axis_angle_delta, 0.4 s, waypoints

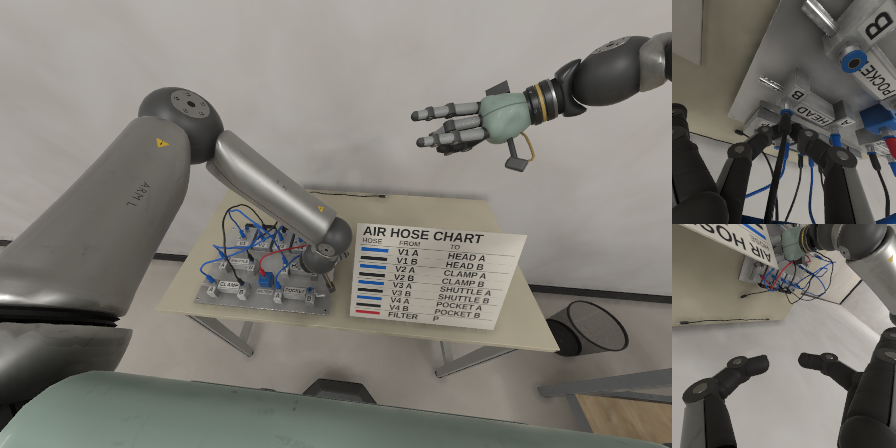R 560 -148 1313, 20 76 -62, -56 61 57, 30, tips 0 -25 129, 23 103 129, 0 23 131, -23 103 129. L 497 114 944, 46 20 -86, -50 86 -6, 0, tips 0 14 145, 23 -102 129, 0 -3 147, -23 -102 129. Base. Head 6 49. Camera 133 6 1555, 65 7 -76, 10 -99 0

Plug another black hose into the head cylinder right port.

right position: 0.1 0.1 -0.1; gripper: 3.1; thumb: 0.0 0.0 0.0; index: 0.0 -0.1 0.1; middle: 0.0 0.0 0.0; ring: 0.0 0.1 -0.1
left position: -0.1 -0.1 -0.2; rotation: -0.10 0.99 -0.12 0.3; thumb: 0.0 -1.7 -0.8; index: 0.0 0.3 0.3; middle: 0.0 2.1 -1.4; ring: 0.0 0.6 0.5
base: 0.0 0.0 0.0
head: 0.1 -0.1
